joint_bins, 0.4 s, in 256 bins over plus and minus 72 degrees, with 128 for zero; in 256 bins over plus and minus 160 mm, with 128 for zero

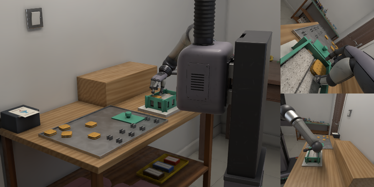R joints 127 67 -11 59 17 -86 -138, 365 -453 875, 10 31 -95, 27 91 33, 30, tips 13 9 104, 12 68 105, 6 36 59, -8 34 53. Torso joints 766. Base. Camera -209 1184 1421, 36 -89 -30, -93 -37 -1

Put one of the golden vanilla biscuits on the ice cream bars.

130 128 127 131 128 130 128 99 128 128 128 128 128 128 128 128 129 128 128 129 128 128 128 128
